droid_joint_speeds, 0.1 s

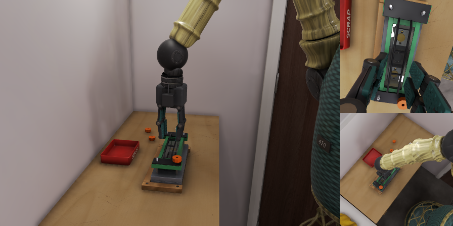R joints 158 2 9 126 -10 -33 125, 582 -162 1010, 0 0 -100, -95 32 -1, 39. Torso joints 609. Camera 631 663 1364, -5 -94 -34, -100 5 1

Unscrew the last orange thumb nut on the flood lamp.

[-0.02, -0.40, 0.24, -0.10, 0.52, 0.03, 0.67, 0.65, 0.002]
